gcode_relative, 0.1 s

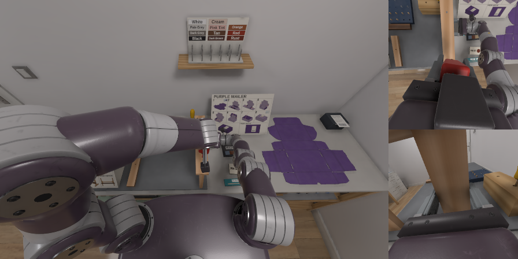R 531 -53 122, 1 100 -1, 100 -1 0, 70. L 326 -53 436, 47 -10 -88, -22 -98 -1, 46. Base. Head -1 53. Camera 17 -3 920, 60 -1 -80, -2 -100 0

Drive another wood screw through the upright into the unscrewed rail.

T1 G91 G1 X0.0 Y0.0 Z0.0 A0.0 B0.0 C0.0 S59.4
T2 G91 G1 X0.8 Y1.5 Z-0.2 A0.0 B0.0 C0.0 S36.0
